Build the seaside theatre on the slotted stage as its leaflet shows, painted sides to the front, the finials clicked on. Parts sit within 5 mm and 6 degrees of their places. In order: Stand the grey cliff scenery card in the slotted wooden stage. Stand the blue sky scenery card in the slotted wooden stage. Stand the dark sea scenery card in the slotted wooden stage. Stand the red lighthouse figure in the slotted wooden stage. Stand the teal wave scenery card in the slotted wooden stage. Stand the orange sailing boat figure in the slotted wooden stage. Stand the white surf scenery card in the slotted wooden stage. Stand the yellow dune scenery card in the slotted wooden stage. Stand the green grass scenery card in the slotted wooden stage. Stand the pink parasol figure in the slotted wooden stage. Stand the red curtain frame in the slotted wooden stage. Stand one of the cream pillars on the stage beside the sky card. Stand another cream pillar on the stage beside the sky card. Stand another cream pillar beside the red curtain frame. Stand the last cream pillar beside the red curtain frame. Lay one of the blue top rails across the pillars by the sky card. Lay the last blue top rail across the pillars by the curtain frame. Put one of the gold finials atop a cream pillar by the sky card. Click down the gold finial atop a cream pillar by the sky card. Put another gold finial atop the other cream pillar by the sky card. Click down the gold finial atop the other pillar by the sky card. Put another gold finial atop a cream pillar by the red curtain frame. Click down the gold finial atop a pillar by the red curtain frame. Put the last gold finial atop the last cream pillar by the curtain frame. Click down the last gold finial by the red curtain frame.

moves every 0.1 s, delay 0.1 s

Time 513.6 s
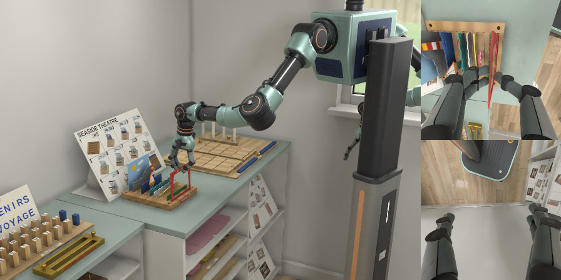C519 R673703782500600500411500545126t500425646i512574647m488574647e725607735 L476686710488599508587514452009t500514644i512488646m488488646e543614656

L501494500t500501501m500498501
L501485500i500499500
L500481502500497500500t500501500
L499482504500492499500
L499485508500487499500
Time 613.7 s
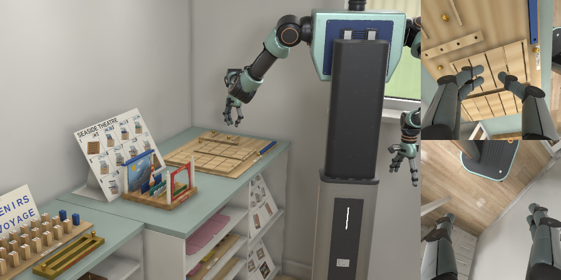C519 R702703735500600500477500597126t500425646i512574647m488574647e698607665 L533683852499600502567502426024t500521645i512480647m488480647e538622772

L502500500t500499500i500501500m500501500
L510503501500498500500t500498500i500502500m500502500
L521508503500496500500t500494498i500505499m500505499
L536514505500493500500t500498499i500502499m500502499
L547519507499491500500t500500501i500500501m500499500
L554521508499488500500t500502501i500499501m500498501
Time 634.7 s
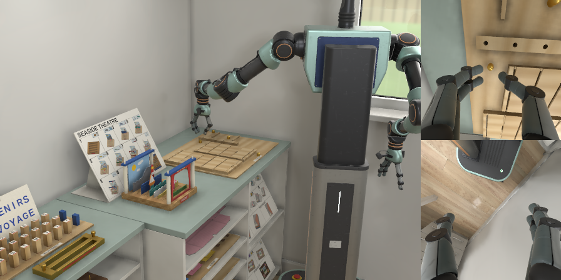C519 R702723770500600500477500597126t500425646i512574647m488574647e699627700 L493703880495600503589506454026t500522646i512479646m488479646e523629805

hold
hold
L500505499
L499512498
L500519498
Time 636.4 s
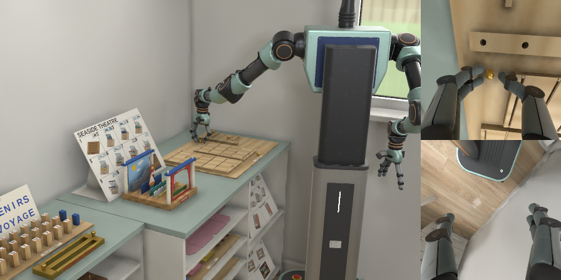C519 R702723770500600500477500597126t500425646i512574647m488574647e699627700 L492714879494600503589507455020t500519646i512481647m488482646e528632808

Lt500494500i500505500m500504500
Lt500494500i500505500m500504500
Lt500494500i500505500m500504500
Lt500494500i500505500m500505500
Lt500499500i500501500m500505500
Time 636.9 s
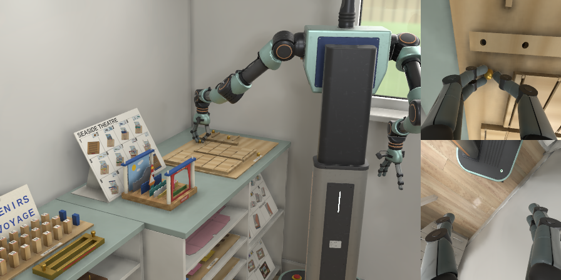C519 R702723769500600500477500597126t500425646i512574647m488574647e699627700 L492714879494600503589507455008t500511646i512487647m488486647e528632808

L500499499t500497498i500502499m500501499
Lt500493497i500505498m500503498
Lt500491496i500506498m500504498
Lt500493497i500505498
Li500505498
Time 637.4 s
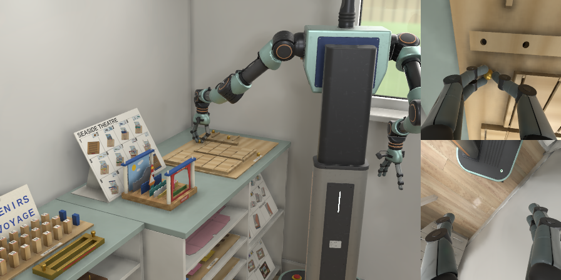C519 R702723770500600500477500597126t500425646i512574647m488574647e699627700 L492714879494600503589507455006t500510645i512487647m488486646e528632808

Lm500505498
hold
hold
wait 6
L501498500
L501494499
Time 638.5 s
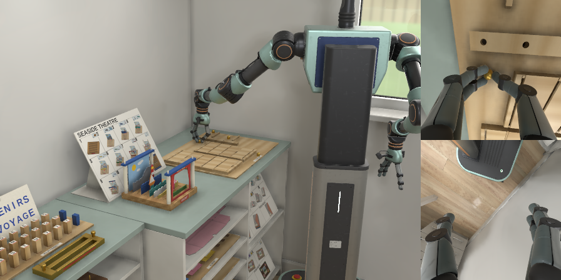C519 R702723770500600500477500597126t500425646i512574647m488574647e699627700 L492714879494600503589507455006t500510645i512488647m488487646e528632809

L501490499
L501486499
L501483499499501500500
L498476499499503500500
L495468499500506500500
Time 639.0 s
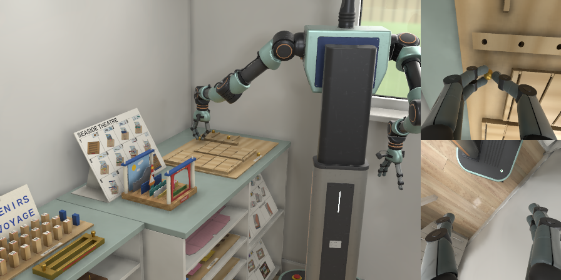C519 R702723769500600500477500597126t500425646i512574647m488574647e699627700 L492708879494600503588506454006t500510645i512488647m488487646e525630806

L490461499500510500500
L485456497499513499500
L483454497499513499500
L482453497499514499500
L484458497499513499500t500493497i500506498m500506498
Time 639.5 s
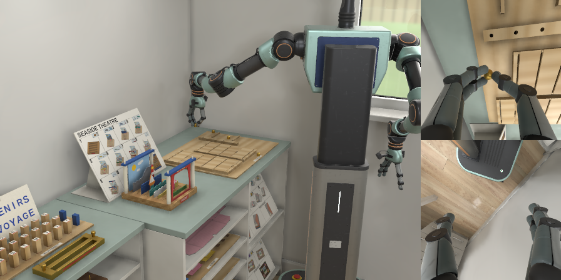C519 R702723769500600500477500597126t500425646i512574647m488574647e699627700 L485687878495600503578506437006t500510645i512488647m488487646e515619802

L487463498499510499500
L490471499500507500500
L493480499500504500500
L498490498
L500496499
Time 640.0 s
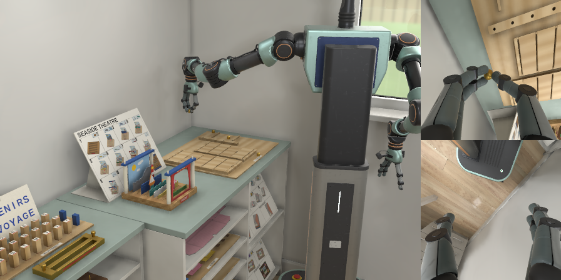C519 R702723769500600500477500597126t500425646i512574647m488574647e699627700 L479672878497600503568504427006t500510645i512488647m488487646e511612802

hold
hold
hold
B498501506
B495502518
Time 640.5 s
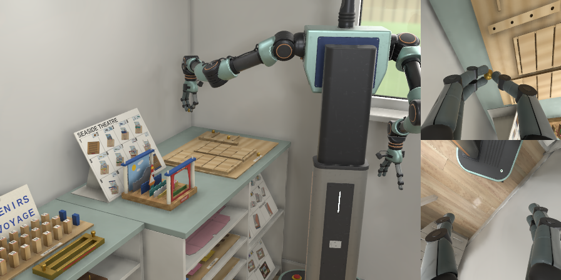C519 R702723770500600500476500597126t500425646i512574647m488574647e699627700 L478672877497600503568504427006t500510645i512488647m488487646e510612802

B491503531
B488504544
B485505555
B483505563
B481506571
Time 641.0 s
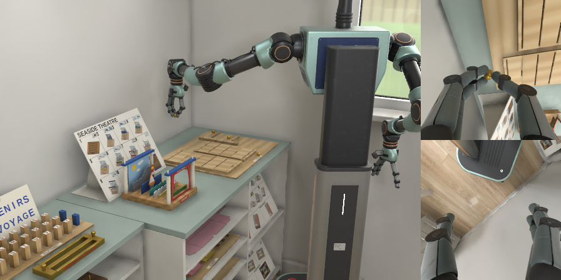C519 R696723774500600500460500592126t500425646i512574647m488574647e704626704 L457672842496600502580504440006t500510645i512488647m488487646e502612774

B480506575
B479506578
B479506578
B478507579
B480506574
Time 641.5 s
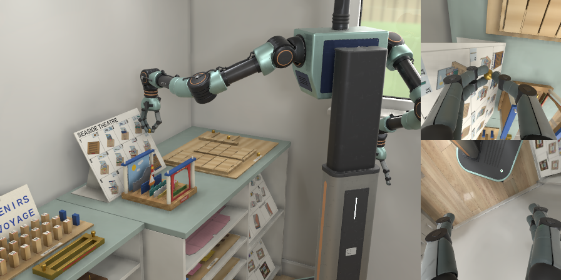C519 R684723779500600500437500577126t500425646i512574647m488574647e712627715 L436672779496600501593504464006t500510645i512488647m488487646e497612725

B482506568
L502498500 B484505560
B487504549
B490503536
B494502524
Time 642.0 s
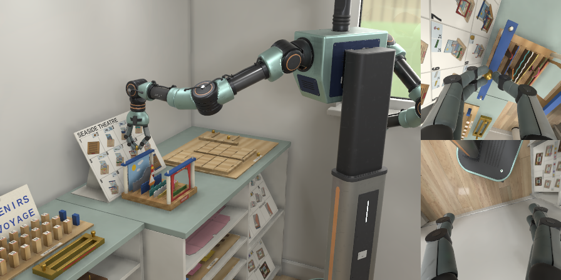C519 R675722780500600500422500563126t500425646i512574647m488574647e715627723 L432672730496600501598504483006t500510645i512488647m488487646e503612690

hold
hold
hold
hold
hold
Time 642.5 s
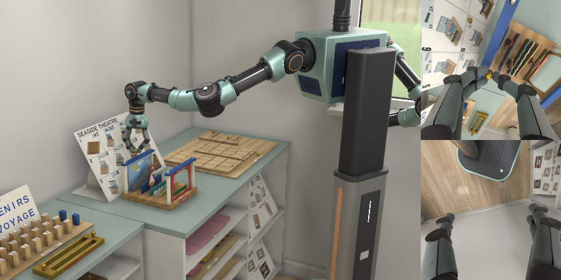C519 R674723781500600500421500562126t500425646i512574647m488574647e715627724 L432672727496600500599504485006t500510645i512488647m488487646e504612687

hold
hold
hold
hold
L497497496500503500500
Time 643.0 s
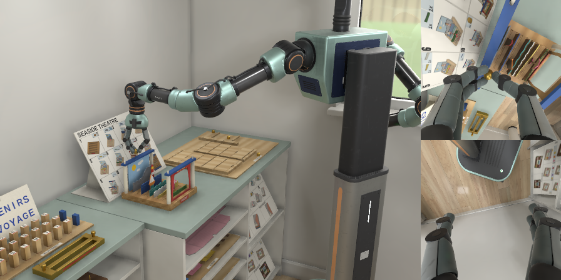C519 R674723780500600500421500562126t500425646i512574647m488574647e715627724 L432672727496600500599504485006t500510645i512488647m488487646e504612687

L493496491500506500500
L490494487500510501500
L488493486501514501500
L487493485501516501500
L488493485500515501500
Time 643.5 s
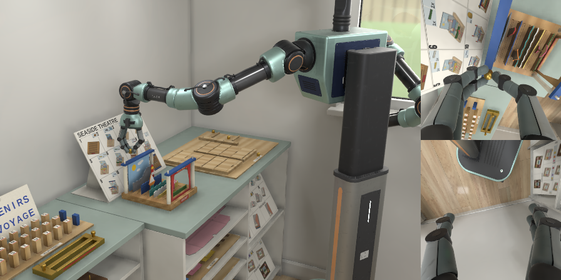C519 R674723780500600500421500562126t500425646i512574647m488574647e715627724 L426670720495600502594505466006t500510645i512488647m488487646e502610688

L489494486500513501500
L491494489500510501500
L494496493500506501500
L498497496
L500498499
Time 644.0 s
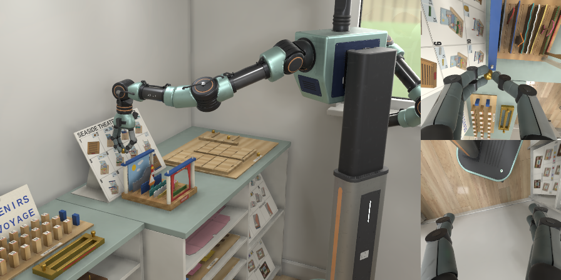C519 R674723780500600500421500562126t500425646i512574647m488574647e715627724 L422668715495600503587506452006t500510645i512488647m488487646e501608690

hold
hold
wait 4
L502499500
L503500499500500499500
L504501499
